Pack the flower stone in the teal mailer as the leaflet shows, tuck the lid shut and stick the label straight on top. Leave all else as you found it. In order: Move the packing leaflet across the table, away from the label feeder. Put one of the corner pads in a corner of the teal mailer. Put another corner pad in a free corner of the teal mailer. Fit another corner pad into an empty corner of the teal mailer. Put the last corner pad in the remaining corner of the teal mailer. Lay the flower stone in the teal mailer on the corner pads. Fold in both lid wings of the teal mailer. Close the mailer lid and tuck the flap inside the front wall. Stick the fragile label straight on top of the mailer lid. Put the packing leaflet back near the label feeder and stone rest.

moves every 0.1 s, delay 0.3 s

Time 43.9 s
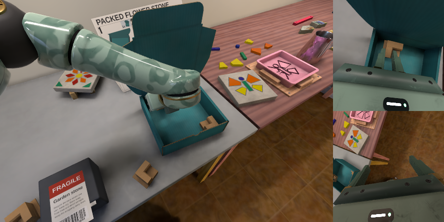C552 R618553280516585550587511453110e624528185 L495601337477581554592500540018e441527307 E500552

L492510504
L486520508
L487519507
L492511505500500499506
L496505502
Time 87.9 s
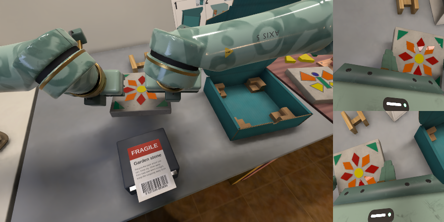C552 R504577329502583556600499498000e574521302 L463578327499582557600501501000e392541290 E500552

B499492503
B499491503
B499491503
B499491503
B499490503
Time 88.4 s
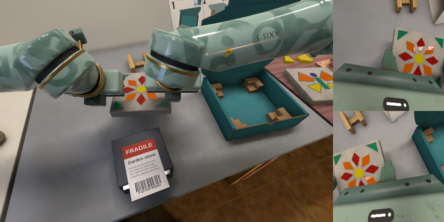C552 R504577329502583556600499498000e575521302 L463578327499583556600501501000e392541290 E500552

B498490503
B498490503
B499490504
B499490504
B499489504
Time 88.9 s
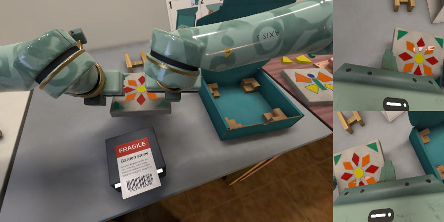C552 R504577329502583556600499498000e575521302 L463578327499583556600501501000e392541290 E500552

B499489503
B499489503
B499489504
B499489504
B498490504
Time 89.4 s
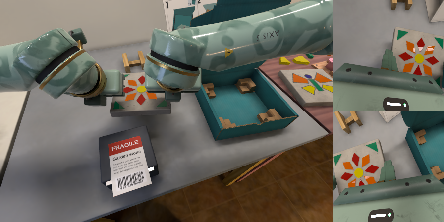C552 R504577329502583556600499498000e575521302 L463578327499583556600501501000e392541290 E500552

B498490503
B499489503
B499489504
B499490504
B499491503
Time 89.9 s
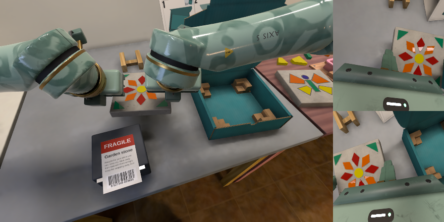C552 R504577329502583556600499498000e574521302 L463578327499583556600501501000e392541290 E500552

B499491503
B499491503
B499491503
B499491503
B499492503
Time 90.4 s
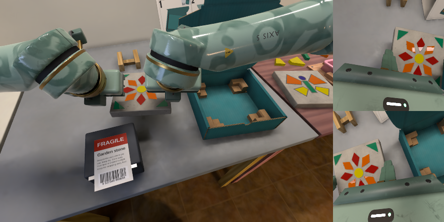C552 R504577329502583556600499498000e575521302 L463578327499583556600501501000e392541290 E500552

B499492503
B499493502
B499493502
B499494502
B500494502
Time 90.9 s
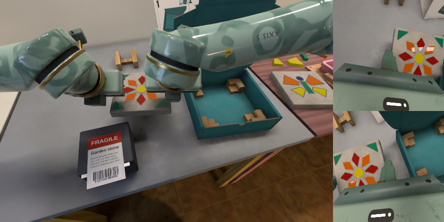C552 R504577329502583556600499498000e575521302 L463578327499583556600501501000e392541290 E500552

B500495502
B499495502
B499496501
B500496501
hold
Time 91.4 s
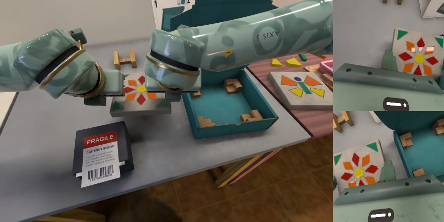C552 R504577329502583556600499498000e574521302 L463578327499583556600501501000e392541290 E500552

B500498501
hold
B499499501
B499499500
B499494502
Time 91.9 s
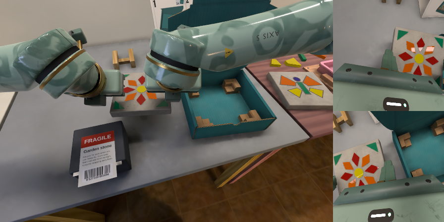C552 R504577329502583556600499498000e574521302 L463578327499583556600501501000e392541290 E500552

B499485505
B497473509
B496463512
B495455515
B495449518
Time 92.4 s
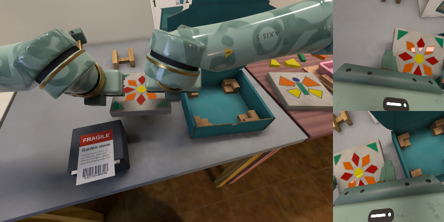C552 R505577329502583556600499498000e575521302 L463578327499583556600501501000e392541290 E500552

B495444519
B494442519
B494443519
B495447518
B495453516
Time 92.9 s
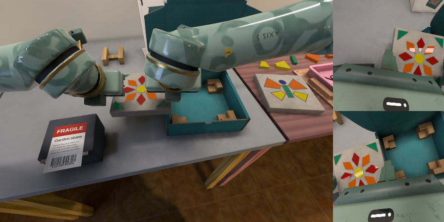C552 R505577329502583556600499498000e575521302 L463578327499583556600501501000e392541290 E500552

B496461514
B497471510
B498481506
hold
hold
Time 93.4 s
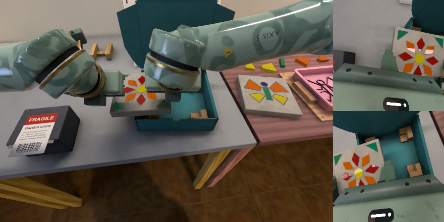C552 R504577329502582556600499498000e574521302 L463578327499583556600501501000e391541290 E500552

hold
hold
hold
hold
hold
